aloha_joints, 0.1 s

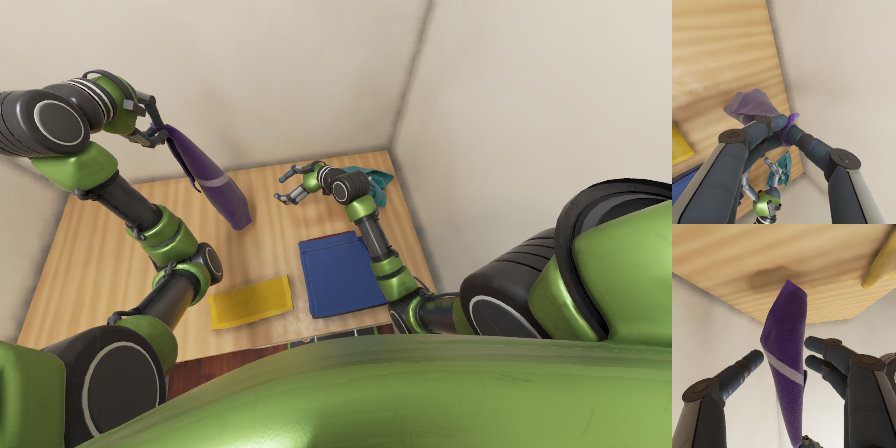R joints -16 -1 116 23 -50 -131, 536 57 1050, 18 86 -47, -98 21 0, 44, tips 0 -31 146, 12 30 146, -12 30 147. L joints 13 32 139 25 -103 165, 567 269 1291, 50 0 -87, 82 -34 47, 0, tips 0 9 145, 12 -4 147, -12 -7 145. Torso joints 678. Base. Head -12 64. Camera 94 -12 1662, 43 -9 -90, -21 -98 0
[0.223, 0.556, 2.423, 0.438, -1.795, 2.881, 0.00, 0.000, 0.009, 0.145, 0.012, -0.004, 0.147, -0.012, -0.007, 0.145, -0.281, -0.013, 2.027, 0.394, -0.870, -2.284, 0.35, 0.000, -0.031, 0.146, 0.012, 0.030, 0.146, -0.012, 0.030, 0.147, 0.678, 0.000, 0.000, 0.000, -0.211, 1.116]

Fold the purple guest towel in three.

[0.223, 0.555, 2.423, 0.439, -1.795, 2.882, 0.00, 0.000, -0.020, 0.126, 0.012, 0.022, 0.133, -0.012, 0.013, 0.135, -0.282, -0.014, 2.026, 0.394, -0.870, -2.284, 0.35, 0.000, -0.031, 0.146, 0.012, 0.031, 0.147, -0.012, 0.030, 0.146, 0.678, 0.000, 0.000, 0.000, -0.210, 1.116]
